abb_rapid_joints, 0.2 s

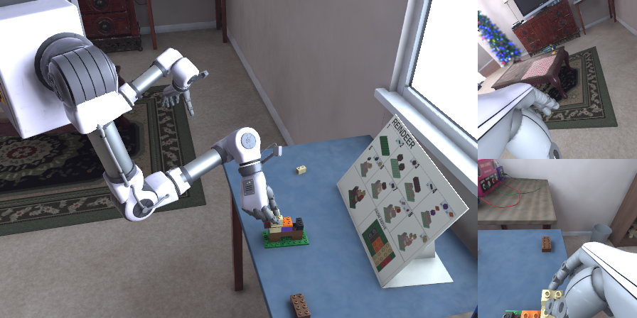R joints 4 -2 96 -40 -106 143, 401 -388 853, 40 -26 -88, -76 -63 -16, 2, tips 15 34 124, 21 57 125, 5 45 63, -12 43 56, -28 41 50. L joints 18 -1 96 140 104 -98, 520 273 865, 13 1 -99, 4 -100 0, 96, tips 15 12 123, 26 -105 124, 5 -106 125, -16 -106 122, -40 -102 103. Torso joints 493. Base. Camera -181 -999 1664, 49 64 -59, 79 -61 -2
T_ROB_R: MoveAbsJ [3.7,-2.0,96.2,-39.6,-105.7,142.9], vmax, fine, tool0;
T_ROB_R: g_MoveTo 2.4;
T_ROB_R: Set_thumb [14.9,33.5,123.9];
T_ROB_R: Set_index [21.3,57.1,125.0];
T_ROB_R: Set_middle [5.0,44.8,63.0];
T_ROB_R: Set_ring [-11.8,43.0,56.1];
T_ROB_R: Set_little [-27.9,40.6,50.4];
T_ROB_L: MoveAbsJ [17.8,-1.2,95.6,140.1,104.2,-98.2], vmax, fine, tool0;
T_ROB_L: g_MoveTo 96.0;
T_ROB_L: Set_thumb [15.0,12.0,123.1];
T_ROB_L: Set_index [25.9,-105.4,124.4];
T_ROB_L: Set_middle [5.0,-106.2,125.3];
T_ROB_L: Set_ring [-16.1,-106.4,121.7];
T_ROB_L: Set_little [-39.7,-102.1,103.2];
Set_torso [493.1];
Set_base [0.0,0.0,0.0];

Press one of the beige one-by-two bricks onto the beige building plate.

T_ROB_R: MoveAbsJ [4.2,-2.8,94.0,-42.6,-105.2,142.9], vmax, fine, tool0;
T_ROB_R: g_MoveTo 0.6;
T_ROB_R: Set_thumb [20.9,56.1,115.7];
T_ROB_R: Set_index [19.3,35.3,114.9];
T_ROB_R: Set_ring [-11.7,43.1,56.1];
T_ROB_R: Set_little [-27.6,40.7,50.3];
